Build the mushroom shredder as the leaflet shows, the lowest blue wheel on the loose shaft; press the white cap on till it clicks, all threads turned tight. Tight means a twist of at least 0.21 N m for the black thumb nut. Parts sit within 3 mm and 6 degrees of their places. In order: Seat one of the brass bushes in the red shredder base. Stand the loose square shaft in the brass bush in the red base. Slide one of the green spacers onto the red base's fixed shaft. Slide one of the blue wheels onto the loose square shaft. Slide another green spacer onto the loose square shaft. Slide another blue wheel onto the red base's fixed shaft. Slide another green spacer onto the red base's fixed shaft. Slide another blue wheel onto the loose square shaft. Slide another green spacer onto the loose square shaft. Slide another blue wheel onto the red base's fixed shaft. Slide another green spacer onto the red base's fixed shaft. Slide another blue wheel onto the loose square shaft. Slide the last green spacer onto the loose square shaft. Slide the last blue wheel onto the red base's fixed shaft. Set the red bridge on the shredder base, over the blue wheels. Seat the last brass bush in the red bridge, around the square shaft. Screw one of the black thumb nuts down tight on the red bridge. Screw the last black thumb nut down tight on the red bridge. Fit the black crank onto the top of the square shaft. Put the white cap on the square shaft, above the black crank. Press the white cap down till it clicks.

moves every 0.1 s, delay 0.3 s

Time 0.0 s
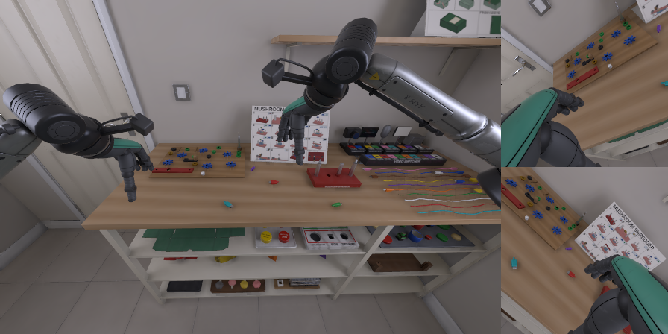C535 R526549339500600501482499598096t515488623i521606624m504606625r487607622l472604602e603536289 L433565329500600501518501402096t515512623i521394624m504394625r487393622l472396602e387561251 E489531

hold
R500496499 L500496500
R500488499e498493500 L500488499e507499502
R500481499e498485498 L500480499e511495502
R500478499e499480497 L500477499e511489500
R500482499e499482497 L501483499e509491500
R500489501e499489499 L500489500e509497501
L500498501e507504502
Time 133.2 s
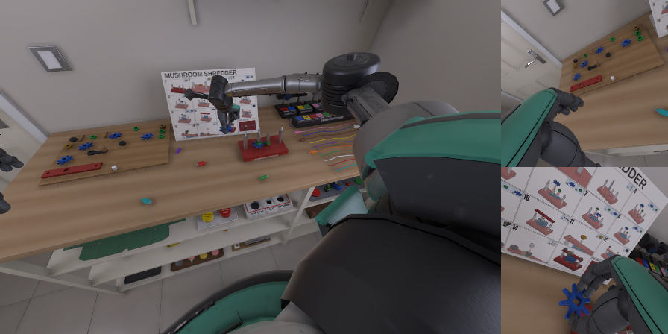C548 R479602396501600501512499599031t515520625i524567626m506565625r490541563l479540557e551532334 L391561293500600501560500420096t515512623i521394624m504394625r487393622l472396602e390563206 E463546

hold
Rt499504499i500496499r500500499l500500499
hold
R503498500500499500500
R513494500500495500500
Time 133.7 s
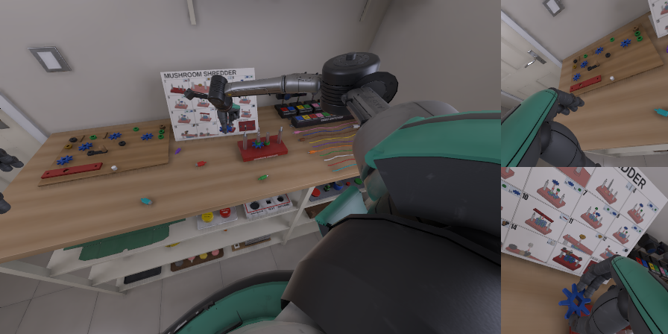C548 R479601396501600501512499599031t515520625i524567626m506565625r490541563l479540557e549532334 L391560293500600501560501420096t515512623i521394624m504394625r487393622l472396602e389563206 E463546

R525490501500491500500
R536486503500488500500
R542484503499485501500
R544483503499483501500t502504500m500498500
R545484503500483500500
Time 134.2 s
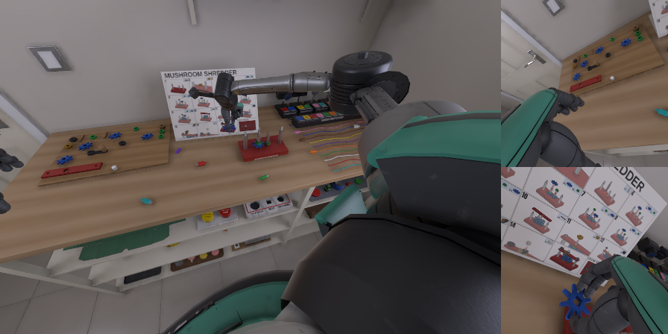C548 R484599396501600501505499600031t514520624i524567625m506565625r490541562l479540556e557531333 L391561293500600501560500420096t515512623i521394624m504394625r487393622l472396602e390563206 E463546

R545485503500484500500
R544488502499484500500
R543495502499484500500
R538503503500485501500
R526512502500490500500
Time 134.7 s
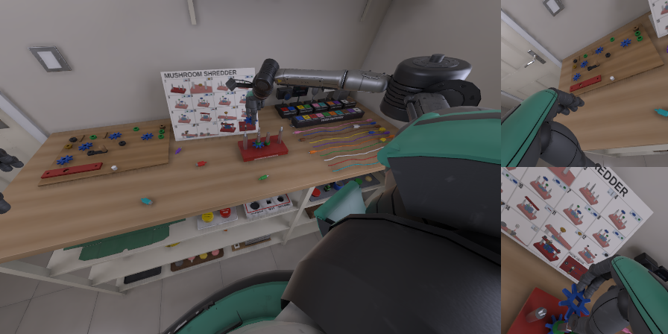C548 R507591397500600501476500597031t515519625i524567625m506564625r490541562l479540556e581530324 L391561293500600501560501420096t515512623i521394624m504394625r487393622l472396602e389563206 E463546

R513516501500495500500
R504511500
hold
hold
hold
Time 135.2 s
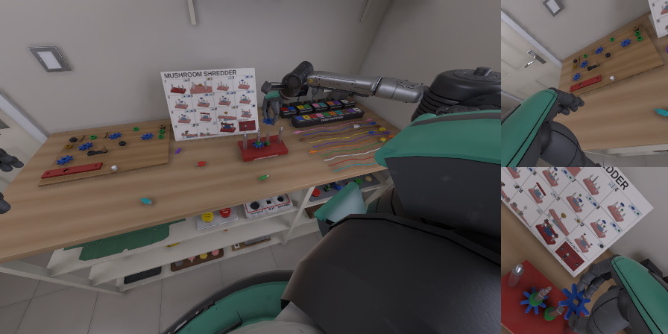C548 R523593398500600500455500590031t515519625i524567625m506564625r490541562l479540556e592532316 L391560293500600501560501420096t515512623i521394624m504394625r487393622l472396602e389563206 E463546

R500506499500498499500
R499512499500497499500
R499516499
R499517500
R500516500
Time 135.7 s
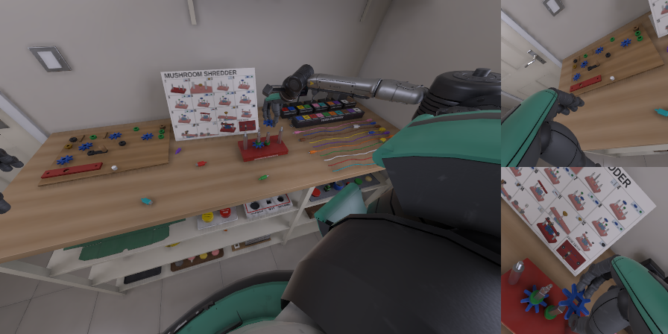C548 R524595398500600500454500589031t515519625i524567625m506564625r490541562l479540556e592533316 L391561293500600501560501420096t515512623i521394624m504394625r487393622l472396602e389563206 E463546

R500513499
R500510499
R500507500
R500504500
R500501500
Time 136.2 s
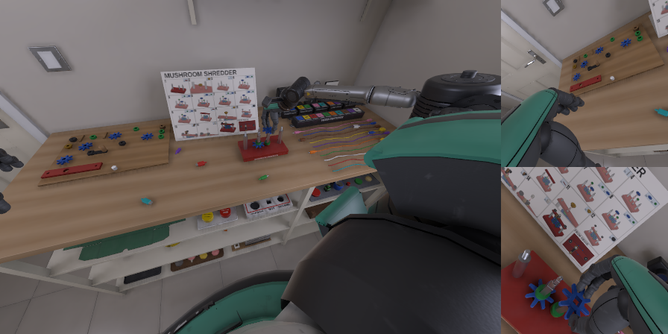C548 R524604398501600500453501588031t515519625i524567625m506564625r490541562l479540556e591534317 L391561293500600501560501420096t515512623i521394624m504394625r487393622l472396602e390563206 E463546

hold
hold
R500505500501499501500
R501512500
R501518500
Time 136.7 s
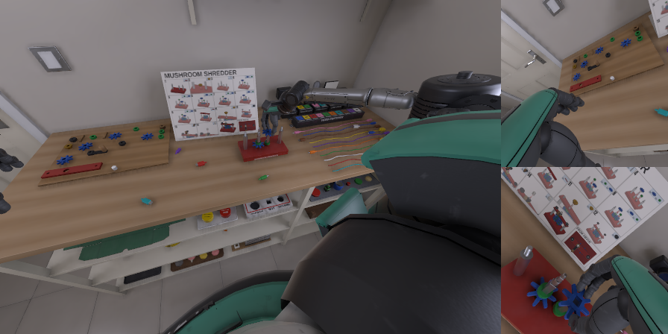C548 R524606398500600500453500588031t515519625i524567625m506564625r490541562l479540556e590534317 L391561293500600501560501420096t515512623i521394624m504394625r487393622l472396602e390563206 E463546

R500520501
R499520501
R500517500
R500509500
hold
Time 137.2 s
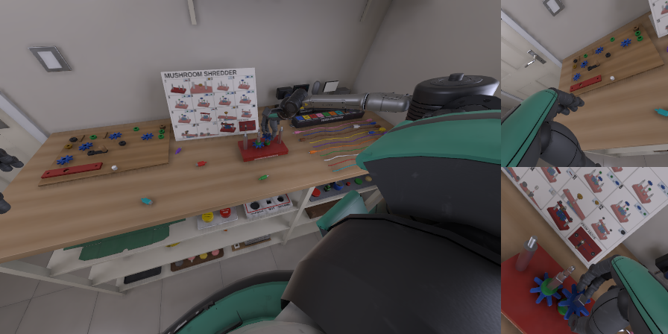C548 R524613398500600500452500588031t516519625i524566625m506563625r490541562l479540556e589535318 L391561293500600501560501420096t515512623i521394624m504394625r487393622l472396602e390563206 E463546

hold
Rt499504499
Rt500501500i500499500
Rt500499500i500501500m500501500
R500500500t500499500i500502500m500502500
Rt500498500i500503500m500503500
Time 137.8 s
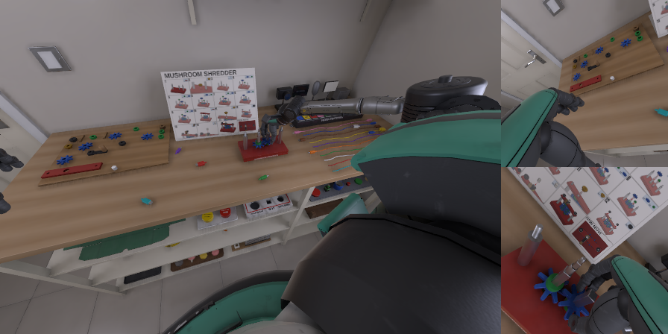C548 R524617398500600500452499588031t515519625i524566625m506563625r490541562l479540556e588536319 L391561293500600501560501420096t515512623i521394624m504394625r487393622l472396602e390563206 E463546

Rt500497500i500503500m500503500
Rt500494500i500507500m500507500r500500501l500500501
R500500500t500490499i500512500m500516500r500500502l500500502
Rt500489499i500515500m500518500
Rt500495500r500500502l500500502
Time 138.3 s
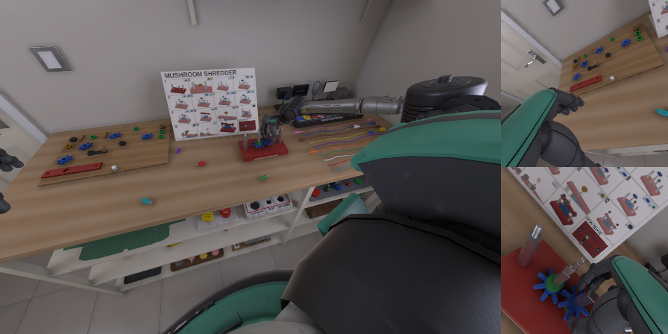C548 R524617398499600500452499588036t515516625i524569625m506566625r490541562l479540556e588536319 L391561293500600501560501420096t515512623i521394624m504394625r487393622l472396602e390563206 E463546

Rt500500501r500500502
Rt500503500
R500498500t500502500r500500501l501500501
R500488500
R500476500
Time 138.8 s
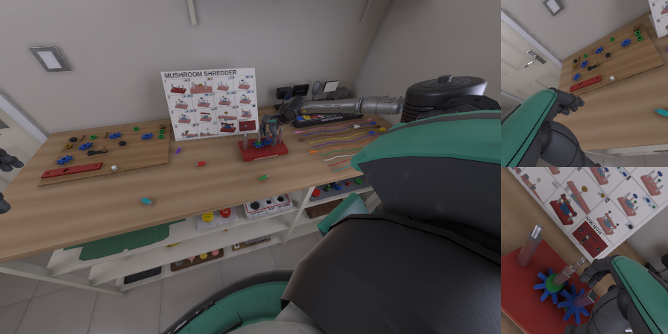C548 R524617398499600500452499588064t515506624i524585625m506585625r490541565l478540558e588536319 L391561293500600501560501420096t515512623i521394624m504394625r487393622l472396602e390563206 E463546

R500465499
R501458499
R503454500499501499500
R507455503499503499500
R517462508500507500500
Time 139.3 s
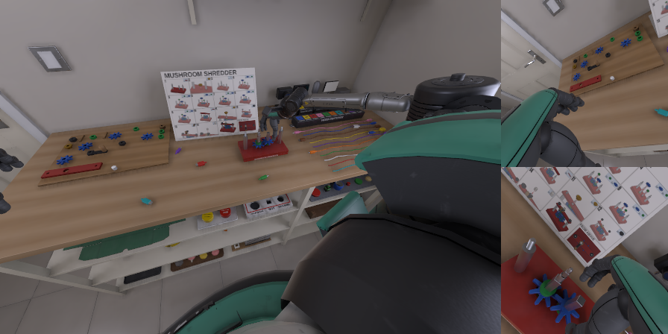C548 R524608398500600501452499588062t515508624i524585625m506585625r490541566l479539559e590535317 L391561293500600501560500420096t515512623i521394624m504394625r487393622l472396602e390563206 E463546

R526470513500511500500
R527478513499512500500
R522485510499510500500
R512492506
R504497502
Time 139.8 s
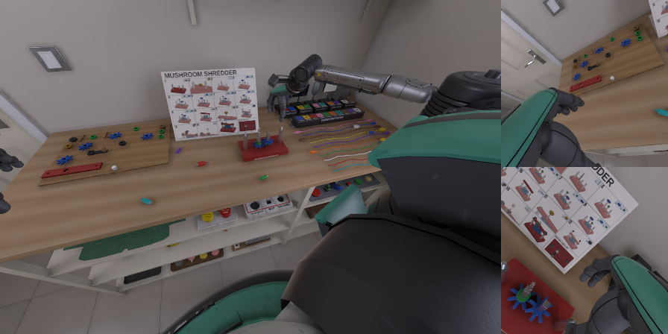C548 R531587401500600501461500592062t515508624i524585625m506585625r490541566l479539559e594532314 L391561293500600501560501420096t515512623i521394624m504394625r487393622l472396602e390563206 E463546

hold
R500500500
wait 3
R499501500
hold
hold
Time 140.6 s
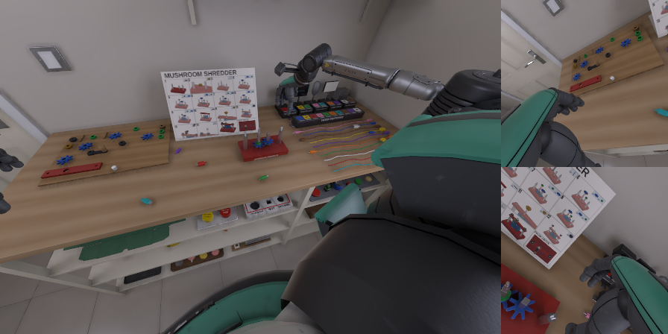C548 R537583404500600500470500595062t515508624i524585625m506585625r490541566l479539559e595532313 L391561293500600501560501420096t515512623i521394624m504394625r487393622l472396602e390563206 E463546

hold
B502501504
B507506515
B514514530
B522521545
B528526557
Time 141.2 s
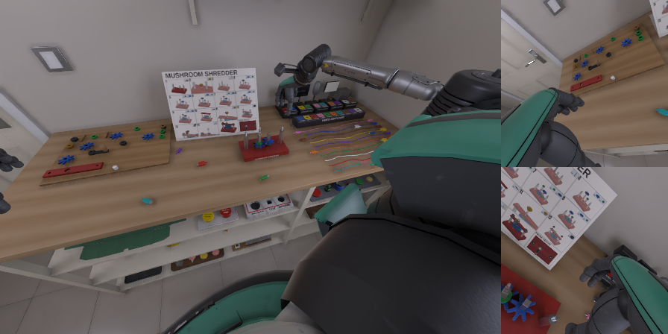C548 R537583404500600500470500595062t515508624i524585625m506585625r490541566l479539559e595532313 L391560293500600501560501420096t515512623i521394624m504394625r487393622l472396602e389563207 E463546

B531530565
B532532569
B532532569
B530529565
B527525557
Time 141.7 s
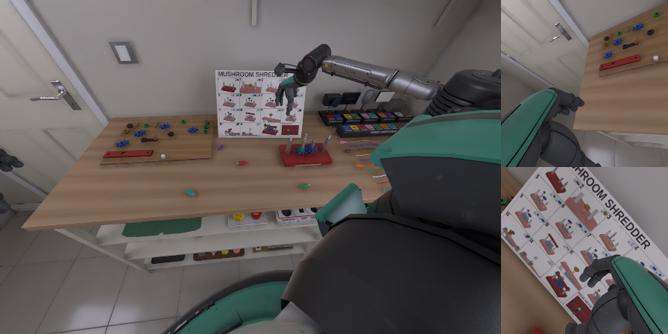C548 R537583404500600500470501595062t515508624i524585625m506585625r490541566l479539559e600532310 L391561293500600500560500420096t515512623i521394624m504394625r487393622l472396602e392563208 E463546

B522520546
B515514531
B507507516
B504502508
B508502513
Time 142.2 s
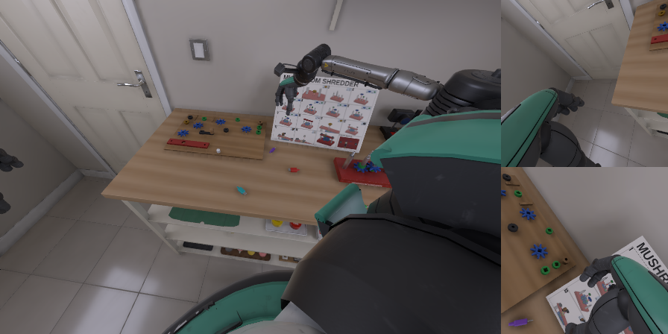C548 R537583404501600500470501595062t515508624i524585625m506585625r490541566l479539559e598532312 L391561293500600501560500420096t515512623i521394624m504394625r487393622l472396602e392563207 E463546

B516505524
B523508536
B529510546
B534511554
B537512558
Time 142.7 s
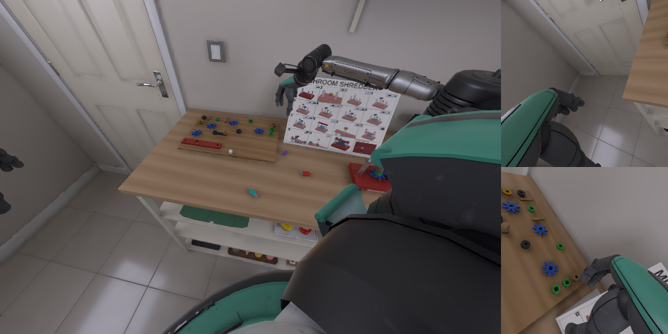C548 R536583405500600500470500595062t515508624i524585625m506585625r490541566l479539559e595532312 L391560293499600501560501420096t515512623i521394624m504394625r487393622l472396602e388563208 E463546

B537513560
B536513559
B534512556
B531511551
B526509543
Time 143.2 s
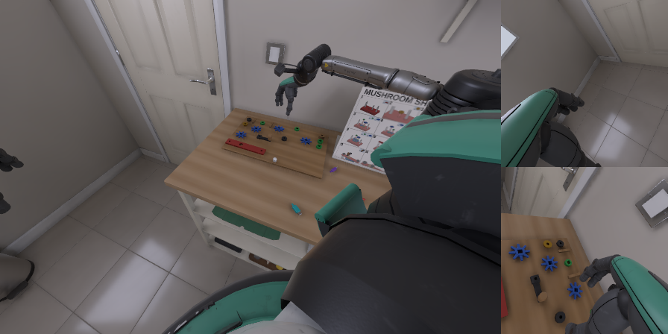C548 R537583404500600500470500595062t515508624i524585625m506585625r490541566l479539559e598532310 L391560293500600501560501420096t515512623i521394624m504394625r487393622l472396602e390563207 E463546

B520506533
B513504521
B506502510
hold
hold
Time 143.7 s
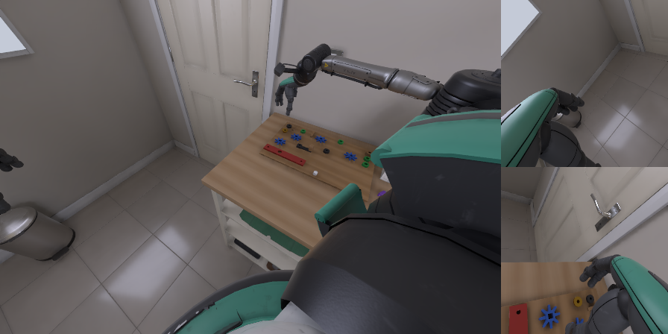C548 R537583404501600500470501595062t515508624i524585625m506585625r490541566l479539559e597532312 L391561293500600501560500420096t515512623i521394624m504394625r487393622l472396602e391563206 E463546

hold
hold
hold
R506505510500503500500t500505500i499494500m500495500
R515511520500506500500t500510500m500490500
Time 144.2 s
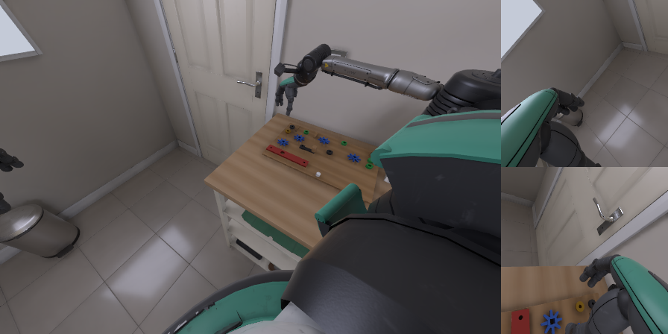C548 R537583404500600500470500595062t515508624i524585625m506585625r490541566l479539559e594532314 L391560293500600501560501420096t515512623i521394624m504394625r487393622l472396602e389563206 E463546

R522517529500509500500t500510500i500495500m500495500
R526520534500511500500t500504500i500495500m500495500
R528522535501512500500t500498500i500499500m501500500
R529524534501513500500t500501500i500499500m500498500r500500499l500500499
R532525530501514500500i500498500r500500501l500499500
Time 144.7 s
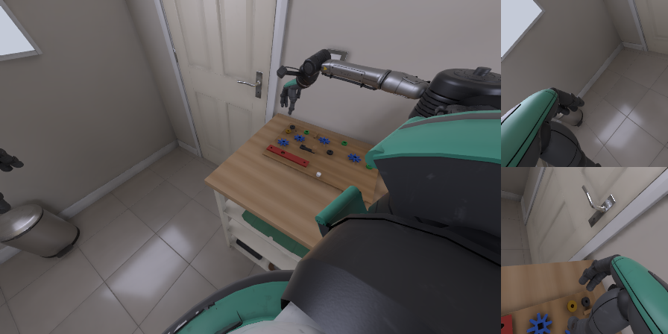C548 R544588414501600499480501598047t515517625i524580625m506578625r490541566l479539559e591532317 L391560293500600501560501420096t515512623i521394624m504394625r487393622l472396602e389563206 E463546

R534526524501515500500i500498500r499500500
R536527513501517500500t500503500i500498500m500498500r500500499l500500499
R537528501501518500500t500502500m500499500r500499500l500501500
R535531492501517500500t499500500i500499500r500500501l500500501
R530532488500514500500t500499500
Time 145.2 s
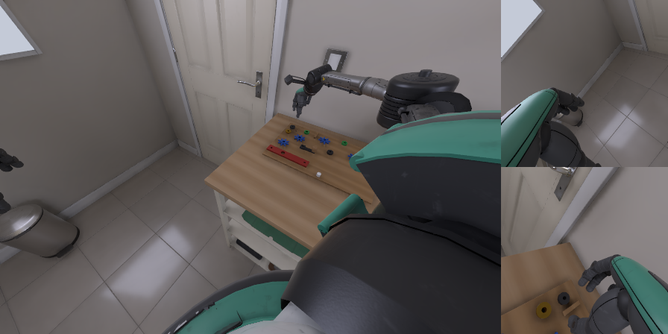C548 R561602429500600499505501600043t515518625i524576625m506576625r490540566l479539559e580536324 L391561293500600501560501420096t515512623i521394624m504394625r487393622l472396602e390563206 E463546

R518529491500509500500
R508524496
R502514499500501499500
hold
hold
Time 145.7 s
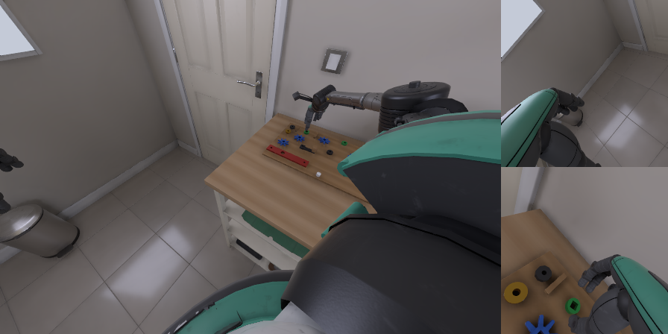C548 R575618426500600500529500596041t515518625i524575625m506575625r490540566l479539560e581540323 L391560293500600501560501420096t515512623i521394624m504394625r487393622l472396602e389563206 E463546

hold
hold
hold
R500501500
R502502500
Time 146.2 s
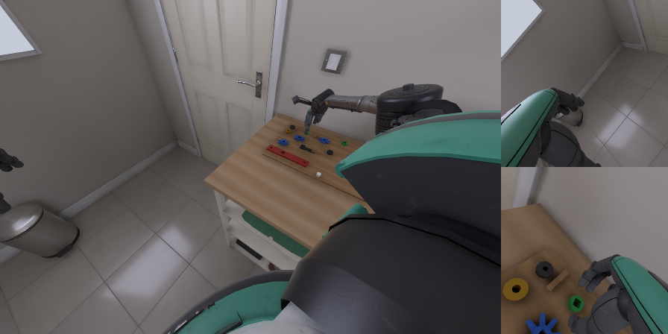C548 R576621425500600500529500596042t515518625i524575625m506575625r490540566l479539560e580542324 L391561293500600501560501420096t515512623i521394624m504394625r487393622l472396602e389563206 E463546

R504503501
R505503501
R504504500
R502504500501500501500
R500504500
R500505500
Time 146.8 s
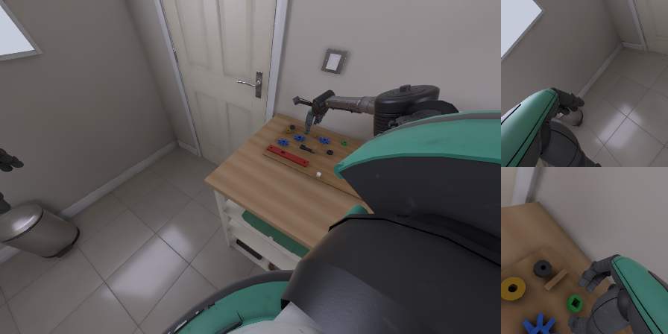C548 R577622426500600500529500596042t515518625i524575625m506575625r490540566l479539560e579542324 L391561293500600501560501420096t515512623i521394624m504394625r487393622l472396602e390563206 E463546

R500506500
R500505500
R500505500
R500505500
R500505500
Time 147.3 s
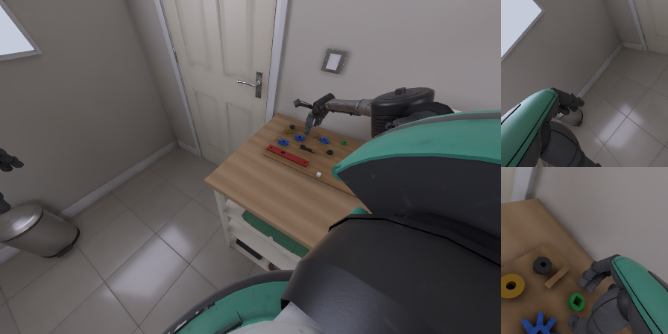C548 R578625426500600500529500596042t515518625i524575625m506575625r490540566l479539560e579544324 L391561293500600501560501420096t515512623i521394624m504394625r487393622l472396602e390563206 E463546

R500500499
hold
hold
hold
Rt500501500
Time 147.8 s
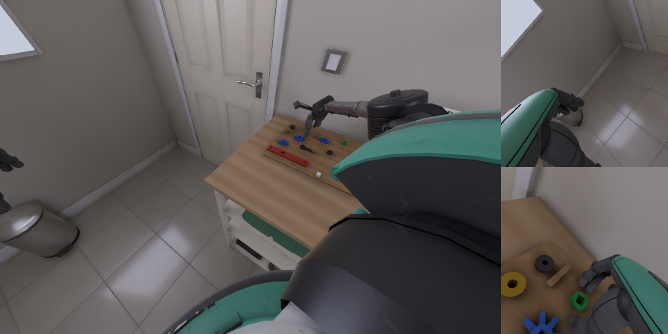C548 R578626426499600500529500596041t515519624i524575625m506575625r490540566l479539560e578545325 L391561293500600501560501420096t515512623i521394624m504394625r487393622l472396602e390563207 E463546

hold
Rt500505500i500496500m500496500
Rt500510500i500490500m500490500
Rt500512500i500488500m500488500
Rt500512500i500489500m500489500
Rt500504499i500498500m500499500r500500499l500500499
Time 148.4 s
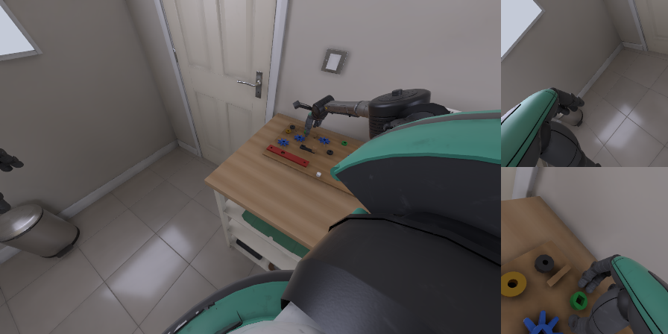C548 R578626426499600500529500596038t515520625i524573625m506573625r490540566l479539560e578544324 L391561293500600501560501420096t515512623i521394624m504394625r487393622l472396602e390563206 E463546

Rt501508498i499498499m500499499r500500497l501500497
Rt501509497i499497498
Rt501509498i499494499m500495499r500500497l501501497
Rt500508498r500500497l501500497
Rr500500497l501500498
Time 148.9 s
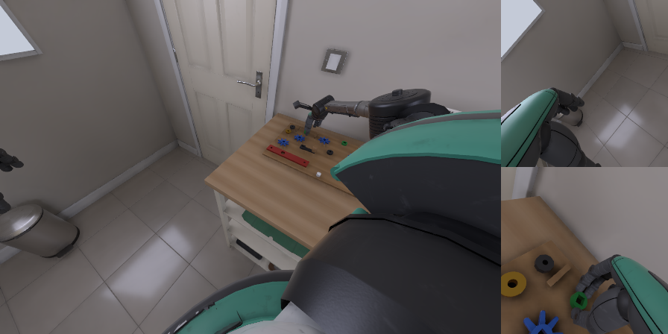C548 R578626426499600500529500596020t515529624i524565626m506564625r490540564l479539558e578544324 L391561293500600501560501420096t515512623i521394624m504394625r487393622l472396602e390563206 E463546

Rr500500497l500500498
R500495500m500497498r500500497l500500498
R500484499499500499500
R495473497499499499500r500501498l500501498
R484468492500495500500
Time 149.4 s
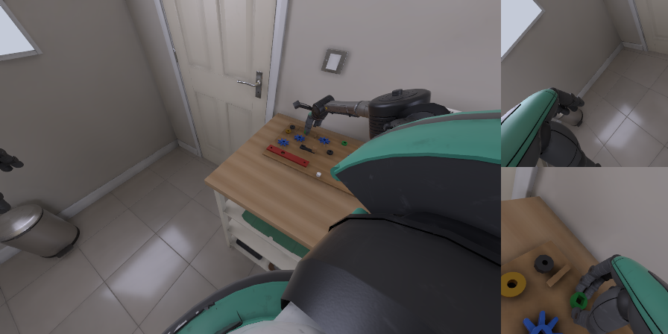C548 R578626426500600500529500596019t515529624i524564626m506563625r490540560l479539554e578544324 L391561293500600501560501420096t515512623i521394624m504394625r487393622l472396602e390563206 E463546

R474469486500491500500
R466475482499488500500r499501499l500501499
R461481480499487500500
R459484479500486500500
R459484479500486500500t501508498i499495498r500501499l500501499
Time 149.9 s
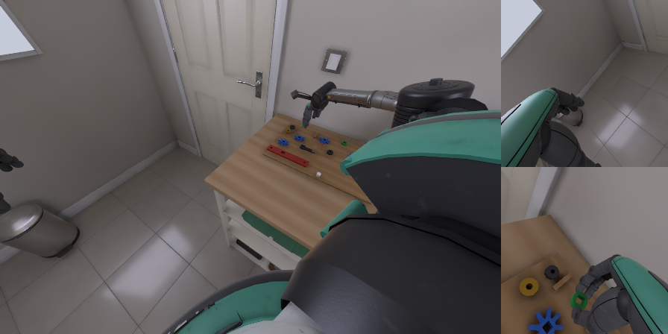C548 R570612421501600500520500598019t515529624i524564626m506563625r490541558l479540552e586538320 L391561293500600501560501420096t515512623i521394624m504394625r487393622l472396602e389563206 E463546

R459484479499486500500
R459484479499486500500
R459484479499486501500
R459483479500486501500
R459484479500486500500
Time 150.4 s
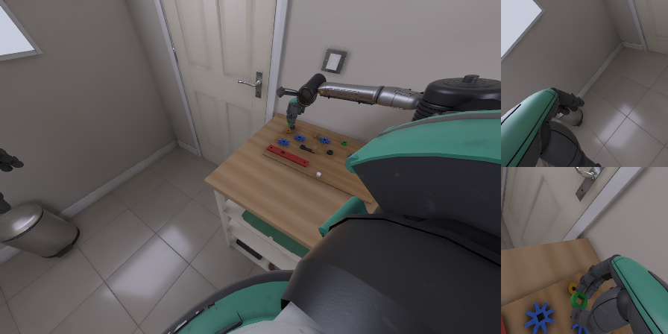C548 R547603410501600500495500600019t515529624i523564625m506563625r490542556l478542551e592535316 L391561293500600501560500420096t515512623i521394624m504394625r487393622l472396602e390563206 E463546

R462485480499487500500
R468488483499489500500
R478491489500492500500
R490495495
hold
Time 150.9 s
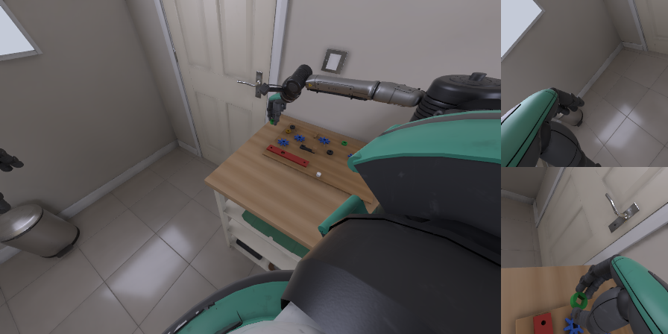C548 R526594399501600500470500595019t515529624i523564625m506563625r490542556l478542551e592534316 L391561293500600501560501420096t515512623i521394624m504394625r487393622l472396602e390563206 E463546

R500500500
R500500500
B498500498
B492498488
B483495473
R504498498500500501500 B473493457
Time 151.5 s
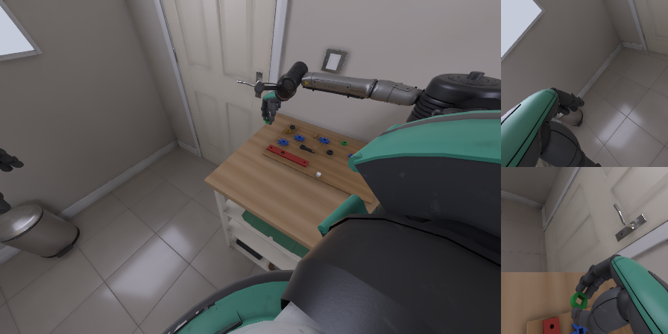C548 R522592397501600500465500594019t515529624i523564625m506563625r490542556l478542551e591534316 L391561293500600501560501420096t515512623i521394624m504394625r487393622l472396602e389563206 E463546

B464492445
B458491436
R502498497 B455490431
B454491430
B457491434
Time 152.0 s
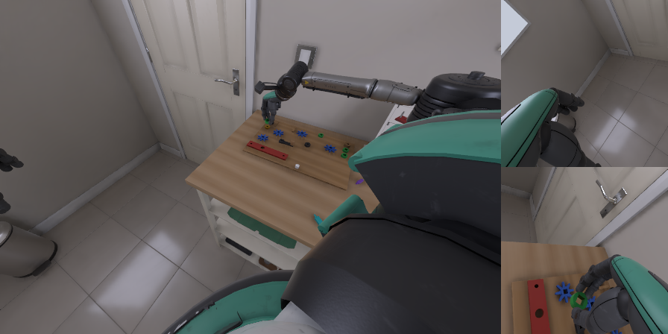C548 R522593397501600500465501594019t515529624i523564625m506563625r490542556l478542551e592534315 L391561293500600500560500420096t515512623i521394624m504394625r487393622l472396602e390563205 E463546

B462492441
B469493451
B478495465
B489497481
B495497491
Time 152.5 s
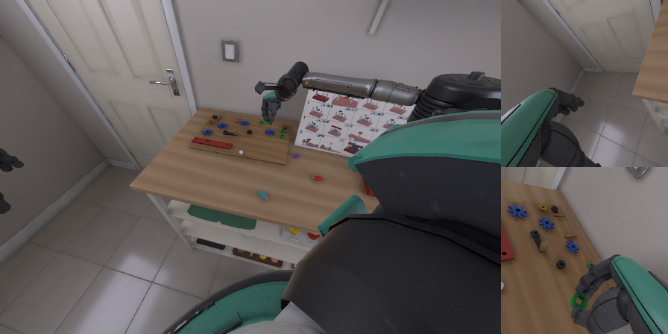C548 R522592397500600500465500594019t515529624i523564625m506563625r490542556l478542551e591534317 L391560293500600501560501420096t515512623i521394624m504394625r487393622l472396602e389563207 E463546

B493494487
B486488473
B478482458
B471477446
B466474438
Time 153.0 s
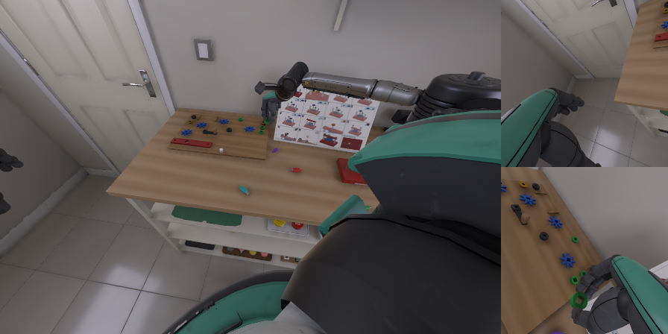C548 R522592397501600500465500594019t515529624i523564625m506563625r490542556l478542551e593534316 L391561293500600501560500420096t515512623i521394624m504394625r487393622l472396602e391563206 E463546

B463473434
B463474434
B466475437
B470477443
B475481453
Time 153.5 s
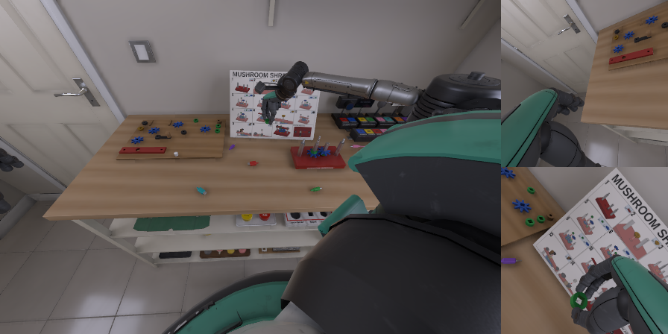C548 R522593397500600500465500594019t515529624i523564625m506563625r490542556l478542551e591534316 L391560293500600500560500420096t515512623i521394624m504394625r487393622l472396602e389563206 E463546

B482486465
B490491479
hold
hold
hold
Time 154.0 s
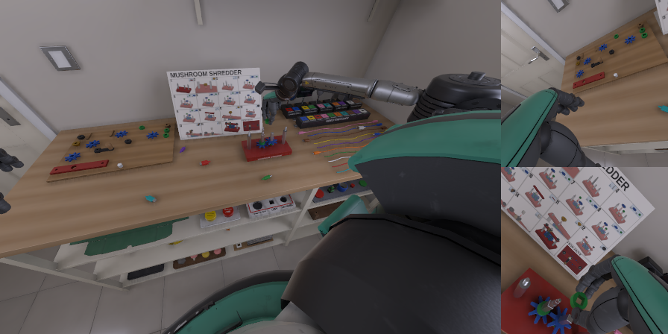C548 R521593397500600500465500594019t515529624i523564625m506563625r490542556l478542551e590534316 L391560293499600501560501420096t515512623i521394624m504394625r487393622l472396602e388563206 E463546

hold
hold
hold
hold
hold
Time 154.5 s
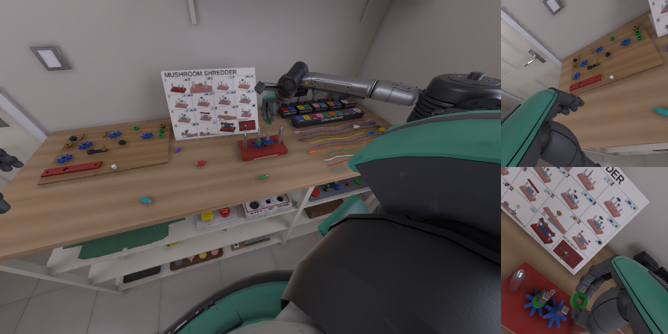C548 R522592397501600500465500594019t515529624i523564625m506563625r490542556l478542551e592534316 L391561293500600501560500420096t515512623i521394624m504394625r487393622l472396602e390563206 E463546

hold
hold
R502497499
R503496498
R502502499
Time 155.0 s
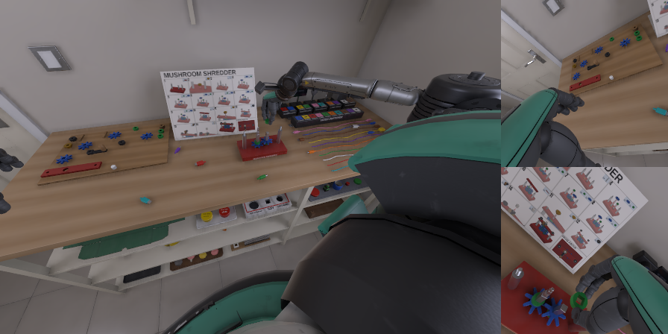C548 R522592397501600500465500594019t515529624i523564625m506563625r490542556l478542551e592534316 L391561293500600501560500420096t515512623i521394624m504394625r487393622l472396602e390563206 E463546

R501508500
R500507500
hold
hold
hold
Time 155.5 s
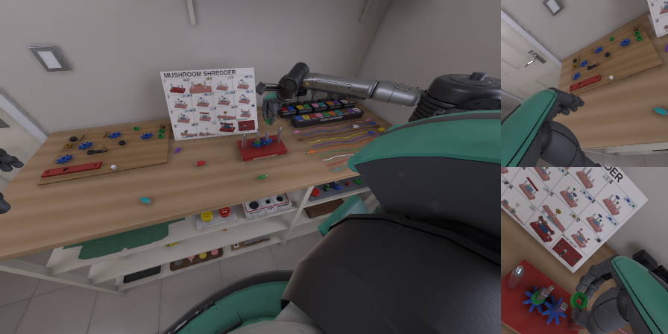C548 R522593397500600500465500594019t515529624i523564625m506563625r490542556l478542551e592534316 L391561293500600501560501420096t515512623i521394624m504394625r487393622l472396602e389563206 E463546

hold
hold
R500499500
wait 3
R500506501500502501500
R500512502500504501500
R500517501
R500518501
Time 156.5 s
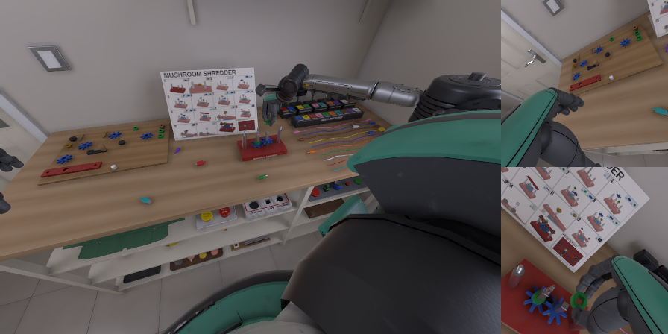C548 R522594397500600500465500594019t515529624i523564625m506563625r490542556l478542551e592534316 L391561293500600501560501420096t515512623i521394624m504394625r487393622l472396602e390563206 E463546

R500517500
R500514500m500498500r500501500
R500511500
R500508500
hold
